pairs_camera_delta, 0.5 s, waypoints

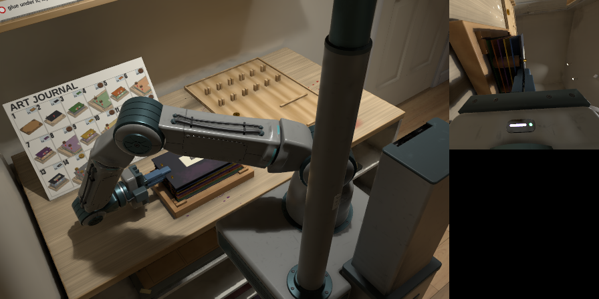R -163 64 1115, 82 -40 41, -4 -75 -65, 3. Base. Camera 863, -5 -75 -66

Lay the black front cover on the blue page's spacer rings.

position x=+0 y=+0 z=+0 rotation rx=+0.1 ry=+0.0 rz=-0.1 grip=+13 | base forward=+0 left=+0 turn_left=+0.0
